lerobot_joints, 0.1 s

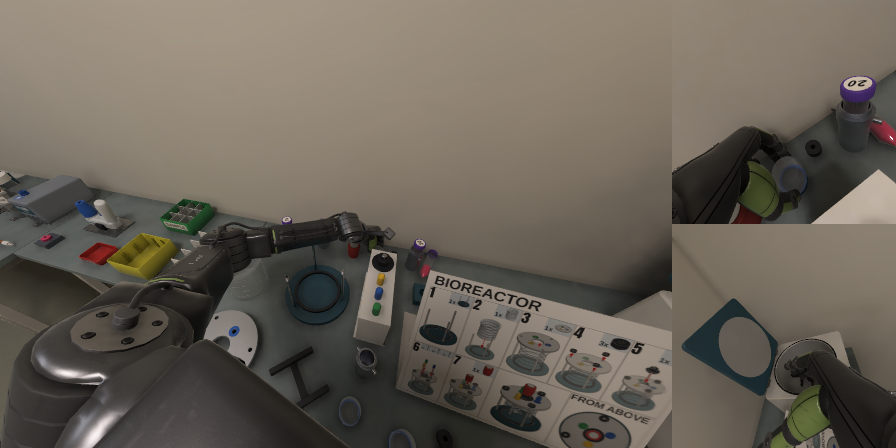R joints 25 95 30 140 -104 105 -36, 353 -377 1313, 85 21 -49, 16 -98 -15, 96, tips 15 -12 123, 21 106 124, 4 106 125, -13 107 122, -28 104 102. L joints 50 38 -66 85 37 -50 62, 586 163 835, 3 -27 -96, -100 -10 0, 37, tips 15 -20 124, 24 -73 126, 7 -72 125, -10 -40 62, -21 -39 56. Torso joints 459. Base. Head 30 44. Camera 94 40 1433, 63 36 -69, 50 -87 0
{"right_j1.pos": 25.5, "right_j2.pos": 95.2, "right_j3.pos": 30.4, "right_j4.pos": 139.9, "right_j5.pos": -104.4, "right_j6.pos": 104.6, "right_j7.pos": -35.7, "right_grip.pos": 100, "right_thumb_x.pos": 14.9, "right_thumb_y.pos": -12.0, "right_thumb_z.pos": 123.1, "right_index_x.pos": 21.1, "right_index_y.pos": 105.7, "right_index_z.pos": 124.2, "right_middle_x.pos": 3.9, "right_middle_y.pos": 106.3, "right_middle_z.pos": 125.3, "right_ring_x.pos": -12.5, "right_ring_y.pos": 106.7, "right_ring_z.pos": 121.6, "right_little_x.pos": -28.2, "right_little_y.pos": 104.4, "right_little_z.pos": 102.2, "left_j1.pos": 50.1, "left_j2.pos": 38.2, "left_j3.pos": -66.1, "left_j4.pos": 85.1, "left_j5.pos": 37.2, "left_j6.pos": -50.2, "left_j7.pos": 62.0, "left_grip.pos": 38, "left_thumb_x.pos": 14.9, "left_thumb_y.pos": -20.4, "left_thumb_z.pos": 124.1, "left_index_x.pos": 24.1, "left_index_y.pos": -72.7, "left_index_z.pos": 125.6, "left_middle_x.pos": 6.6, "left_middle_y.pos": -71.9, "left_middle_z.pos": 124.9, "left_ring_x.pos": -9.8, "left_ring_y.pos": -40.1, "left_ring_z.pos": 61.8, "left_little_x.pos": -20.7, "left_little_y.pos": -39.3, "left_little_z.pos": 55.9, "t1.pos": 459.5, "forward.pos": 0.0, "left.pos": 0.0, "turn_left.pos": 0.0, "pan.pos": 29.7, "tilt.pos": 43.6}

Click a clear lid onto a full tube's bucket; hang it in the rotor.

{"right_j1.pos": 25.5, "right_j2.pos": 95.2, "right_j3.pos": 30.4, "right_j4.pos": 139.9, "right_j5.pos": -104.4, "right_j6.pos": 104.6, "right_j7.pos": -35.7, "right_grip.pos": 100, "right_thumb_x.pos": 14.9, "right_thumb_y.pos": -12.0, "right_thumb_z.pos": 123.1, "right_index_x.pos": 21.1, "right_index_y.pos": 105.6, "right_index_z.pos": 124.3, "right_middle_x.pos": 3.9, "right_middle_y.pos": 106.3, "right_middle_z.pos": 125.3, "right_ring_x.pos": -12.6, "right_ring_y.pos": 106.7, "right_ring_z.pos": 121.6, "right_little_x.pos": -28.2, "right_little_y.pos": 104.3, "right_little_z.pos": 102.2, "left_j1.pos": 52.4, "left_j2.pos": 39.5, "left_j3.pos": -64.8, "left_j4.pos": 88.1, "left_j5.pos": 39.4, "left_j6.pos": -54.3, "left_j7.pos": 61.7, "left_grip.pos": 23, "left_thumb_x.pos": 17.2, "left_thumb_y.pos": -41.6, "left_thumb_z.pos": 119.2, "left_index_x.pos": 22.8, "left_index_y.pos": -61.0, "left_index_z.pos": 123.4, "left_middle_x.pos": 6.3, "left_middle_y.pos": -62.2, "left_middle_z.pos": 122.1, "left_ring_x.pos": -9.8, "left_ring_y.pos": -40.1, "left_ring_z.pos": 58.7, "left_little_x.pos": -20.7, "left_little_y.pos": -39.3, "left_little_z.pos": 53.9, "t1.pos": 459.5, "forward.pos": 0.0, "left.pos": -0.2, "turn_left.pos": 0.0, "pan.pos": 29.7, "tilt.pos": 43.6}
